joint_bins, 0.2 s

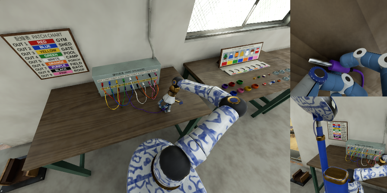R joints 77 74 75 102 -55 74 -100, 432 -152 2, -14 33 -93, -38 85 36, 21, tips 0 27 100, 14 3 133, -14 3 133. Torso joints 484. Base. Camera 15 128 706, 63 -19 -75, -29 -96 0

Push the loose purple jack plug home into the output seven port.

129 124 131 128 132 131 128 36 128 117 139 130 131 128 126 131 128 128 128 128 128
